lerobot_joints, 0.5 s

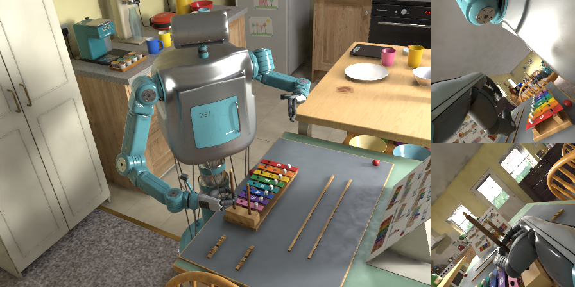R joints 7 25 -22 98 115 -37 -2, 427 -55 130, -12 99 0, 99 12 -1, 0, tips 18 35 106, 19 55 108, 7 45 63. L joints -58 5 54 127 139 -76 -98, 159 321 182, 59 -49 -64, -49 41 -76, 19, tips 16 -23 106, 17 -71 108, 7 -44 74. Torso joints 328. Base. Camera 1517 -466 1098, -80 26 -54, 37 93 -9
{"right_j1.pos": 6.6, "right_j2.pos": 25.3, "right_j3.pos": -21.9, "right_j4.pos": 98.0, "right_j5.pos": 115.3, "right_j6.pos": -36.8, "right_j7.pos": -1.7, "right_grip.pos": 0, "right_thumb_x.pos": 17.9, "right_thumb_y.pos": 35.5, "right_thumb_z.pos": 105.8, "right_index_x.pos": 18.7, "right_index_y.pos": 54.9, "right_index_z.pos": 107.6, "right_middle_x.pos": 6.7, "right_middle_y.pos": 44.6, "right_middle_z.pos": 63.2, "left_j1.pos": -58.4, "left_j2.pos": 5.0, "left_j3.pos": 54.3, "left_j4.pos": 127.1, "left_j5.pos": 138.5, "left_j6.pos": -76.3, "left_j7.pos": -97.6, "left_grip.pos": 20, "left_thumb_x.pos": 16.4, "left_thumb_y.pos": -23.0, "left_thumb_z.pos": 106.2, "left_index_x.pos": 16.9, "left_index_y.pos": -70.7, "left_index_z.pos": 107.6, "left_middle_x.pos": 6.5, "left_middle_y.pos": -43.8, "left_middle_z.pos": 74.0, "t1.pos": 328.3, "forward.pos": 0.0, "left.pos": 0.0, "turn_left.pos": 0.0}

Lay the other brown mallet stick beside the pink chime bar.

{"right_j1.pos": 6.3, "right_j2.pos": 24.1, "right_j3.pos": -21.4, "right_j4.pos": 95.9, "right_j5.pos": 116.0, "right_j6.pos": -38.1, "right_j7.pos": -3.9, "right_grip.pos": 0, "right_thumb_x.pos": 18.6, "right_thumb_y.pos": 41.6, "right_thumb_z.pos": 103.3, "right_index_x.pos": 19.7, "right_index_y.pos": 48.7, "right_index_z.pos": 104.4, "right_middle_x.pos": 6.7, "right_middle_y.pos": 44.7, "right_middle_z.pos": 63.2, "left_j1.pos": -58.4, "left_j2.pos": 5.0, "left_j3.pos": 54.3, "left_j4.pos": 127.1, "left_j5.pos": 138.5, "left_j6.pos": -76.3, "left_j7.pos": -97.6, "left_grip.pos": 20, "left_thumb_x.pos": 16.3, "left_thumb_y.pos": -23.1, "left_thumb_z.pos": 106.1, "left_index_x.pos": 16.8, "left_index_y.pos": -70.7, "left_index_z.pos": 107.5, "left_middle_x.pos": 6.5, "left_middle_y.pos": -43.7, "left_middle_z.pos": 73.5, "t1.pos": 328.3, "forward.pos": 0.0, "left.pos": 0.1, "turn_left.pos": 0.0}
